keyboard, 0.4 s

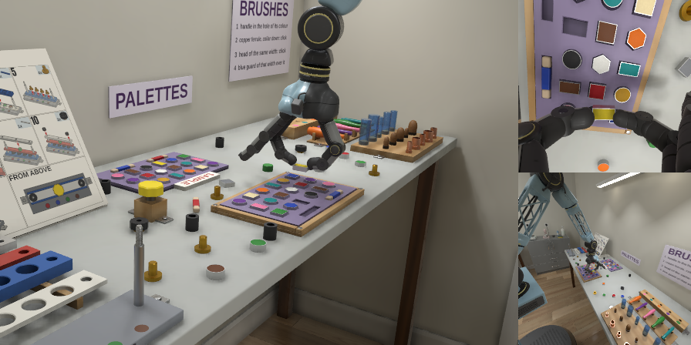R 106 326 1165, -5 100 3, -91 -6 40, 22, tips 0 -25 157, 30 114 166, 0 21 160, -30 115 164. Camera 375, 2 29 96, 100 -6 0

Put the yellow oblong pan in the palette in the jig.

> a5 f9 s84 e5 x3
